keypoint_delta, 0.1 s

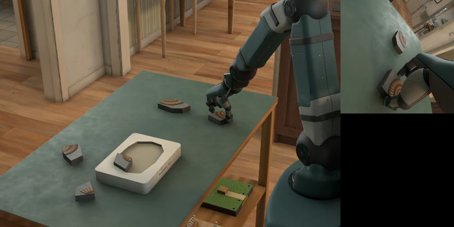R 143 862 1594, 15 98 13, -65 0 76, 31, tips 14 14 124, 15 77 125, 6 44 67. Base. Camera 882, -1 47 88, 100 2 0

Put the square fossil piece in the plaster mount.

R512497511463505486493505471t501512499i501489498m500500498 B500500500
